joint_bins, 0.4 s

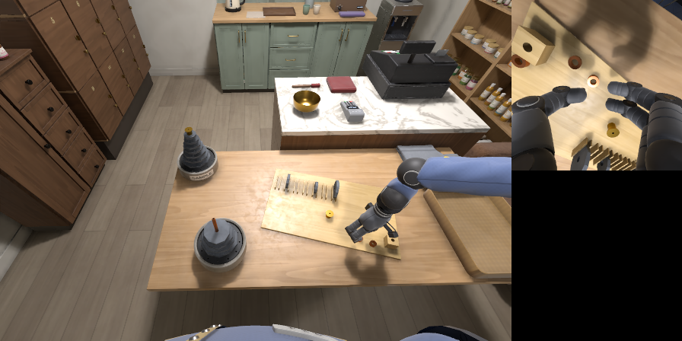R joints 79 65 -118 115 -54 -19 23, 532 -420 862, 1 4 -100, -36 93 3, 30, tips 0 -27 159, 15 26 160, -15 26 160. Torso joints 916. Base. Head 0 50. Camera 133 -9 1727, 64 1 -77, 0 -100 -1

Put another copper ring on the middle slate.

124 125 125 121 133 126 118 52 128 128 128 128 128 128 128 128 128 128 128 128 128 128 128
